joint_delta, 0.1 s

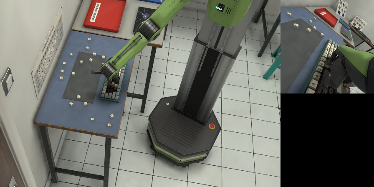R joints 31 20 29 -93 145, 390 -417 27, 2 5 -100, -95 -31 -3, 9, tips 18 29 107, 18 64 107, 7 43 74, -10 40 66. Torso joints 895. Base. Camera 1455 197 1517, -57 -23 -79, -49 87 10

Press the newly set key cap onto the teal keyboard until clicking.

R504499487510499501t500500500i500501502m500500500r500500500 B500500500
